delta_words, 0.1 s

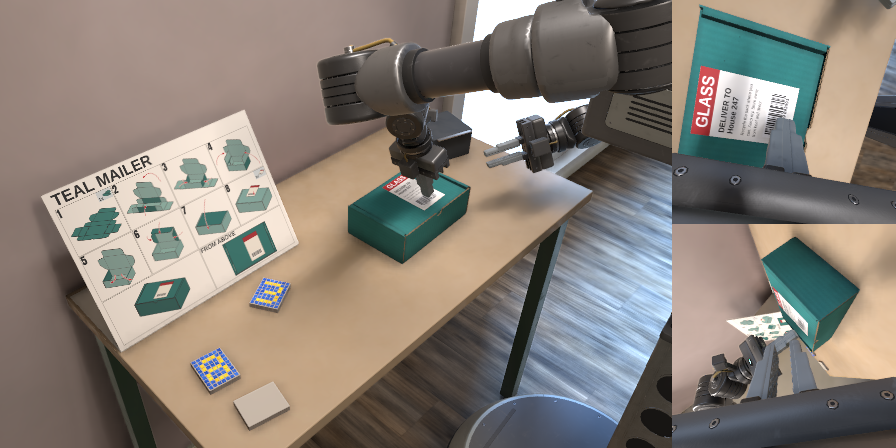R 336 734 1147, -95 29 -14, 32 90 -30, 15. L 194 769 1079, 28 95 16, 73 -10 -68, 0. Camera 875, 0 62 78, 100 0 0

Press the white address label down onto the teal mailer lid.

R right 0 L away 1 tipaway 0
